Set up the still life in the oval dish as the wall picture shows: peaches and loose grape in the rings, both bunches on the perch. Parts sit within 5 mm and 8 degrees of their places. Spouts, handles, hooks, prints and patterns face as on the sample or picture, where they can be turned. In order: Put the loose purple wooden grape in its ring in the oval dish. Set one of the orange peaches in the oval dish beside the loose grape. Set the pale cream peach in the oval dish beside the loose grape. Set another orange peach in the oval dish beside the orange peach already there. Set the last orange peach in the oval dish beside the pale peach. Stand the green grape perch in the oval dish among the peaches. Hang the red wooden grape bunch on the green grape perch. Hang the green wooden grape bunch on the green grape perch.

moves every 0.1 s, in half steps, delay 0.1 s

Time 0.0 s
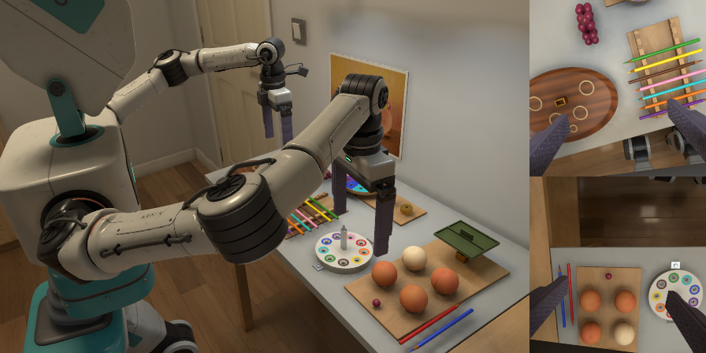C530 R531624402500600500465500594128e485569344 L496631515500600500536500407128e426574538

hold
B501500503
B502500510
B504500521
R501500503 L499500502 B506500532
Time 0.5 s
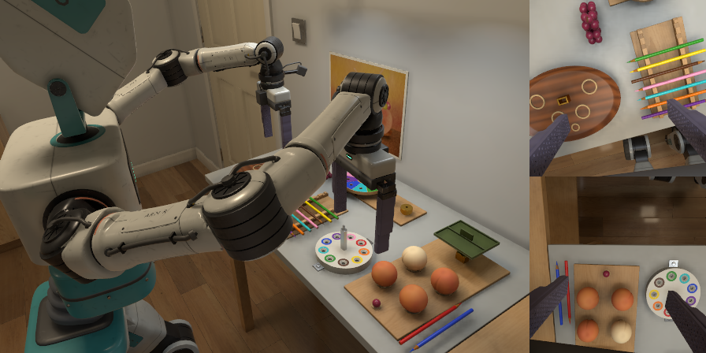C530 R532624405500600500463500593128e486569345 L495630517500600500538500407128e425574538

B508500541
B510501549
R499500502 L499500502 B512501557
B513501565
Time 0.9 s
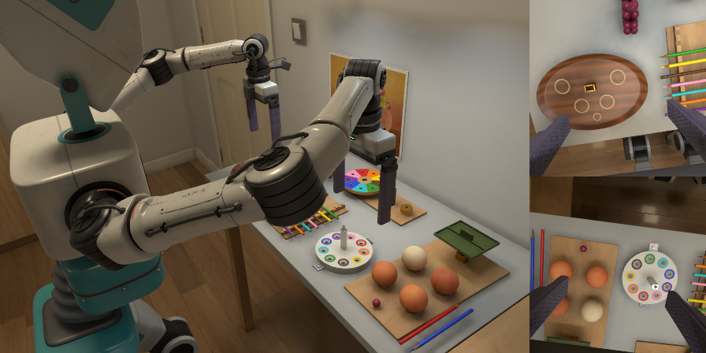C530 R536624427500600500451500587128e498569360 L485630533500600500550500413128e413574544

B513501570
B514501574
R499500502 L498500499 B515501577
B516501579
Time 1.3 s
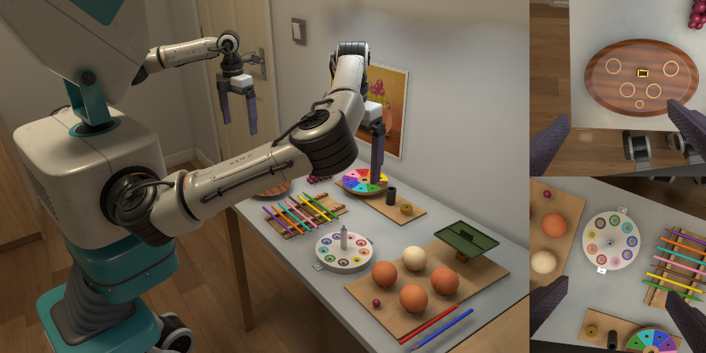C530 R537624463500600500433500574128e514569388 L464630555500600500567500426128e392574550

B516501579
L499500502 B515501578
B514501575
B514501571
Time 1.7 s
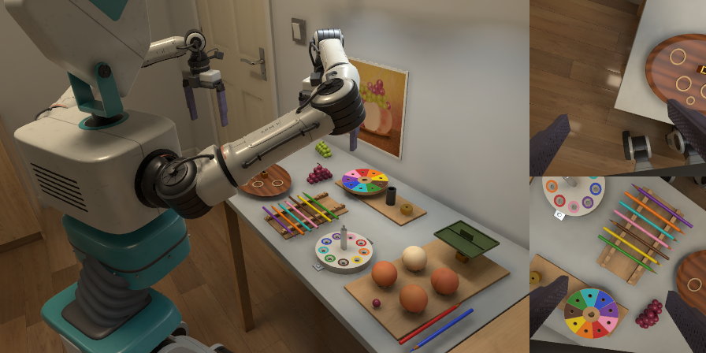C530 R529624502500600500417500556128e524569423 L436630573500600500583500444128e367574551

L501500498 B513501565
R503500499 B512501558
B510500551
B508500543
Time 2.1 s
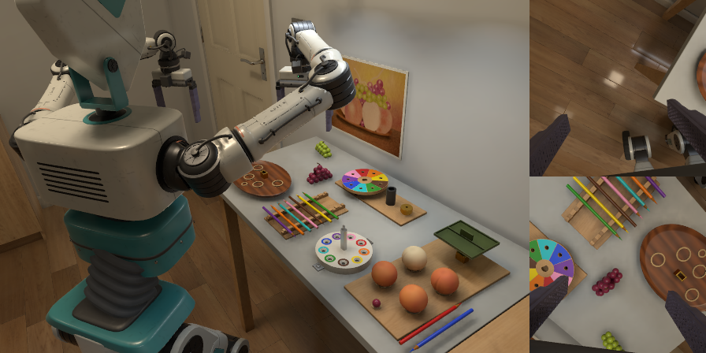C530 R516624531500600500408500539128e526569454 L411631583500600500592500461128e347574548

R501500498 B506500533
L503500499 B505500523
R501500498 B503500512
R504500497 B501500501
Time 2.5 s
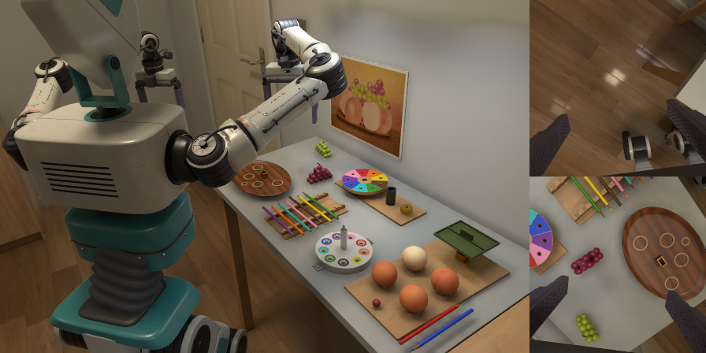C530 R508624543500600500405500530128e525569470 L399631586500600500595500470128e337574545

B503500488
B508500474
L503500502 B512500461
R502502501 B516499450
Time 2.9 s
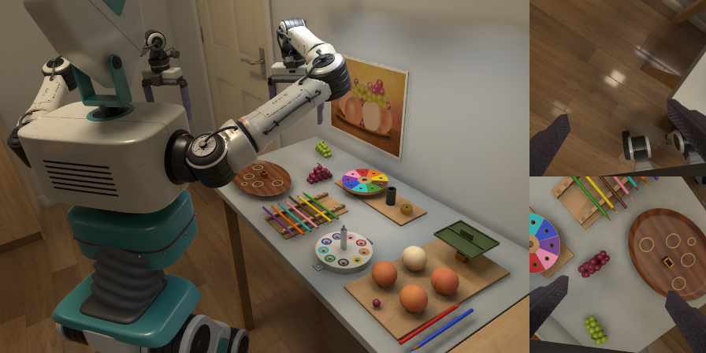C530 R514624539500600500406500535128e527569468 L407630588500600500594500465128e341574548

L503500499 B519499440
R501500498 L503500499 B521499432
B522499428
R501500498 B523498427
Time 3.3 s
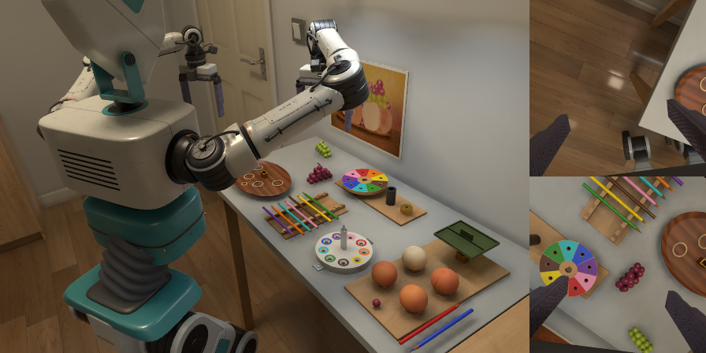C530 R534624524500600500415500552128e533569452 L438631592500600500585500448128e364574564

L501500498 B522498428
B521498432
B519499438
B516499448
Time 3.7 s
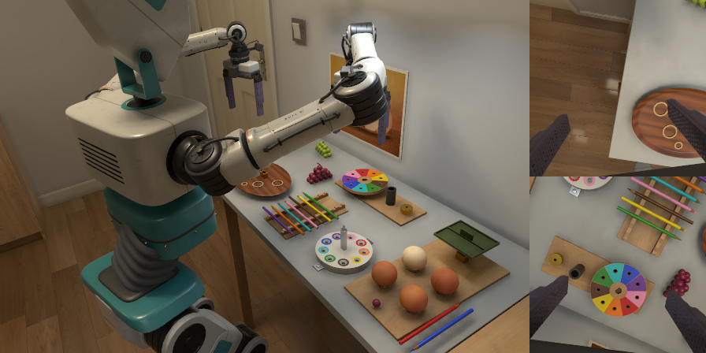C530 R553624502500600500428500569128e536569431 L474631589500600500572500431128e397574578

L499500502 B512500459
R499500502 B508500472
L497498501 B504500486
R498498503 L496500503
